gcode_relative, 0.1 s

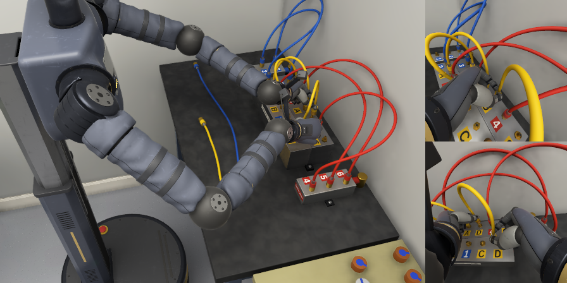R 664 -68 1009, 18 72 -67, 97 -25 0, 1, tips 14 34 125, 17 56 126, 7 45 63, -10 43 56, -22 42 51. L 735 16 1008, 70 -25 -67, -33 -94 0, 0, tips 14 -36 124, 16 -58 126, 7 -45 63, -10 -43 56, -22 -42 51. Base. Camera 178 -896 1888, 16 67 -72, 97 -23 0

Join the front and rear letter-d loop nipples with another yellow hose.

T1 G91 G1 X0.2 Y-0.2 Z-0.8 A-1.3 B0.9 C0.0 S0.0
T2 G91 G1 X0.0 Y0.0 Z0.0 A0.1 B0.5 C0.0 S0.0
T2 M100 (ring) 0.1 0.6 0.9
